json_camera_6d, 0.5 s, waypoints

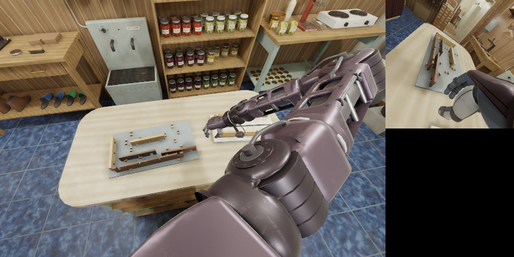R 87 32 675, -4 60 80, -97 -20 10, 23, tips 13 21 105, 20 57 106, 5 57 105, -8 34 55, -18 32 50. Base. Head -44 55. Camera 680, 0 -58 -82
{"arm": {"position": [0.087, 0.032, 0.675], "rotation": [-0.220, 0.778, -0.589, -0.975, -0.198, 0.104], "gripper": 0.023, "thumb": [0.013, 0.021, 0.105], "index": [0.020, 0.057, 0.106], "middle": [0.005, 0.057, 0.105], "ring": [-0.008, 0.034, 0.055], "little": [-0.018, 0.032, 0.050]}, "base": [0.000, 0.000, 0.000], "head": [-0.771, 0.955]}

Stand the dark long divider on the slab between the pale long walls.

{"arm": {"position": [0.021, 0.049, 0.664], "rotation": [0.366, 0.745, -0.558, -0.930, 0.280, -0.237], "gripper": 0.023, "thumb": [0.013, 0.021, 0.105], "index": [0.019, 0.058, 0.106], "middle": [0.005, 0.057, 0.105], "ring": [-0.009, 0.034, 0.055], "little": [-0.017, 0.033, 0.049]}, "base": [0.000, 0.000, 0.000], "head": [-0.769, 0.955]}
